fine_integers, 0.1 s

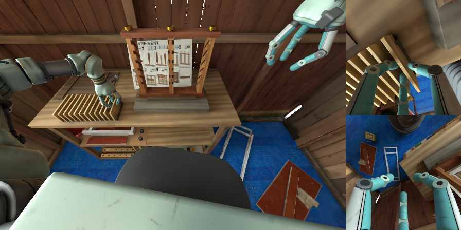R 486 -259 386, 0 -1 -100, 82 58 -1, 49, tips 0 -33 147, 28 16 147, -28 16 147. L 495 424 74, 0 0 -100, 20 -98 0, 25, tips 0 21 147, 18 -10 146, -18 -10 147. Base. Camera 99 13 560, 60 10 -80, 16 -99 0
48569,-25871,38554,14414,27910,-117,4871,0,-3250,14659,2830,1613,14660,-2780,1584,14651,49463,42355,7443,31247,3117,-15,2490,0,2051,14685,1770,-1011,14631,-1776,-1014,14679,0,0,0

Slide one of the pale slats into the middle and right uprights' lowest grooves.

48552,-25853,38553,14413,27912,-132,4858,0,-3309,14674,2855,1542,14652,-2829,1532,14651,49460,42364,7420,31240,3114,-27,1938,0,1651,14785,1631,-927,14635,-1376,-814,14679,-16,3,1
